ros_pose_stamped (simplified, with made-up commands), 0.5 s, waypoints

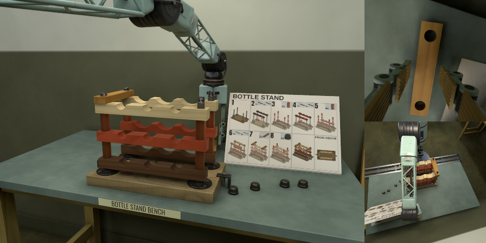R 1100 -226 56, 0 0 -100, 16 -99 0, 55. Base. Camera -90 -447 412, 93 28 -23, 29 -96 0
pose: {position: {x: 1.0997, y: -0.2261, z: 0.0559}, orientation: {x: 0.997, y: 0.081, z: -0.001, w: 0.002}}
gripper: {position: 0.0552}
base: {forward: 0.0000, left: 0.0000, turn_left: 0.000}

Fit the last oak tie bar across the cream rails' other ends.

pose: {position: {x: 1.1004, y: -0.2264, z: 0.0235}, orientation: {x: 0.997, y: 0.081, z: -0.001, w: -0.003}}
gripper: {position: 0.0293}
base: {forward: 0.0000, left: 0.0002, turn_left: 0.000}
